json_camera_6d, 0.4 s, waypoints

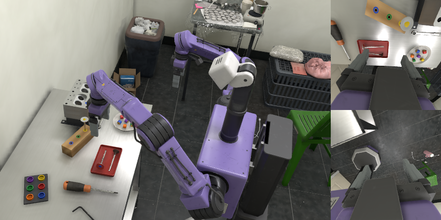R 62 -149 1710, -9 75 66, 28 -61 74, 94. L -256 57 1417, -10 75 66, 28 -61 74, 94. Camera 1140, 10 -75 -66
{"right": {"position": [0.062, -0.149, 1.710], "rotation": [-0.955, -0.254, 0.151, 0.280, -0.614, 0.738], "gripper": 0.094}, "left": {"position": [-0.256, 0.057, 1.417], "rotation": [-0.955, -0.255, 0.151, 0.280, -0.614, 0.738], "gripper": 0.094}}

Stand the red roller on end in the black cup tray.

{"right": {"position": [0.169, -0.162, 1.741], "rotation": [-0.878, -0.374, 0.297, 0.468, -0.548, 0.693], "gripper": 0.094}, "left": {"position": [-0.215, -0.010, 1.499], "rotation": [-0.878, -0.374, 0.298, 0.469, -0.548, 0.693], "gripper": 0.094}}
